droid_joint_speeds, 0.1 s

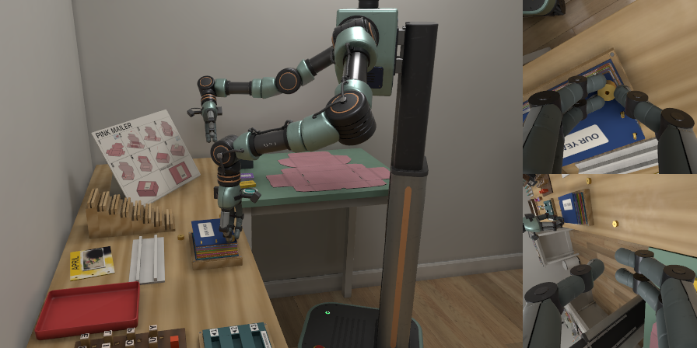R joints 51 -8 39 45 -103 79, 577 15 215, -31 71 -63, 25 -58 -78, 10, tips 0 -14 146, 12 13 146, -12 13 146. L joints -20 63 99 60 -74 -86, 348 505 86, 0 -1 -100, 6 100 -1, 8, tips 0 13 145, 12 -12 147, -12 -13 146. Torso joints 824. Base. Camera -32 1619 668, 24 -91 -33, -97 -25 -1

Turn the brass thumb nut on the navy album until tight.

[0.00, 0.00, -0.01, 0.00, 0.00, 0.00, 0.92, 0.000, 0.000, 0.000, 0.000, 0.000, 0.000, 0.000, 0.000, 0.000, -0.02, 0.03, 0.01, 0.03, 0.01, -2.18, 1.00, 0.000, 0.000, 0.000, 0.000, 0.000, 0.000, 0.000, 0.000, 0.000, 0.000, 0.000, 0.000, 0.00]
